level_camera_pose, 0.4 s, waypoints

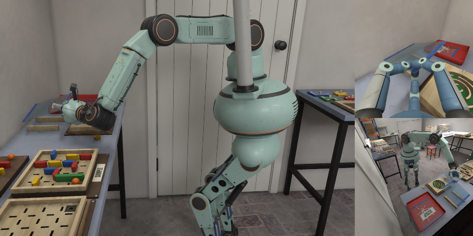R -428 355 1063, -75 10 66, 61 49 62, 0, tips 0 -8 142, 6 -2 140, -4 6 142. Base. Camera 457, 1 34 94, 100 -2 0
R393589516425510566561549562000t500500500i500500500m500500500 B500500500

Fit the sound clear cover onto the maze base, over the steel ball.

R395585516425510566561549562038t500527479i468486468m531479463
